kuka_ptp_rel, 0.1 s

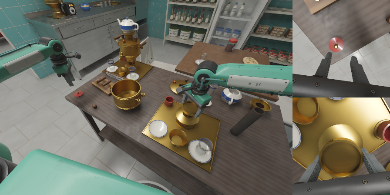R joints 102 31 -106 107 -84 77 -58, 538 -92 826, 1 0 -100, 74 68 0, 83. L joints 88 77 -86 87 89 -92 130, 547 594 843, -1 0 -100, -86 -51 1, 40. Torso joints 487. Base. Head 15 46. Camera 133 23 1279, 67 18 -72, 26 -96 0

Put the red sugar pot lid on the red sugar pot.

R: PTP_REL {A1 0.05, A2 0.03, A3 0.03, A4 0.01, A5 0.06, A6 0.04, A7 -0.03}
R: GRIP(69.7)
L: PTP_REL {A1 0.74, A2 -0.05, A3 -2.79, A4 -0.68, A5 0.28, A6 2.16, A7 -0.02}
